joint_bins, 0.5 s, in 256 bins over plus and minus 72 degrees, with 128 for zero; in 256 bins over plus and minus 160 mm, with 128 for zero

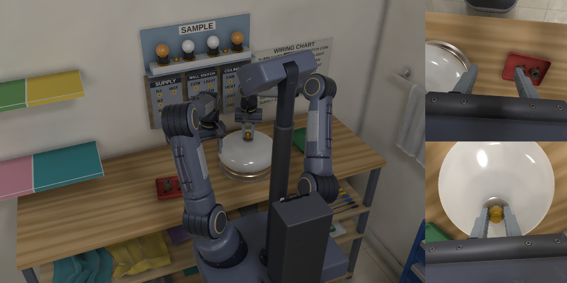R joints -2 35 18 83 -31 72 56, 517 -147 1025, 0 0 -100, 45 89 0, 25. L joints -45 20 -17 100 -13 71 34, 387 66 1082, 0 0 -100, 0 100 0, 62. Torso joints 533. Base. Camera -819 460 2042, 77 -26 -58, -34 -94 -3

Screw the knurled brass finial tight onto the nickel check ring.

114 126 106 128 140 124 231 1 128 128 128 128 128 128 128 143 128 128 128 128
